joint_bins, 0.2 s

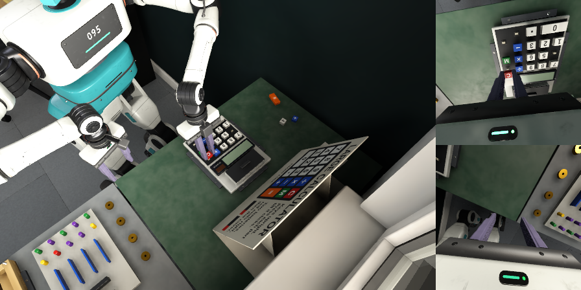R joints 94 61 -100 135 -93 84 -106, 320 -220 87, 0 0 -100, 0 -100 0, 70. L joints 94 7 -105 79 -93 71 -123, 524 -22 64, 18 -6 -98, 28 96 0, 21. Torso joints 293. Base. Camera 830 -403 905, -30 43 -85, 85 52 -3

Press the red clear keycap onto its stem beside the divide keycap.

128 128 128 128 128 128 128 139 127 129 128 130 126 126 129 0 128 128 128 128
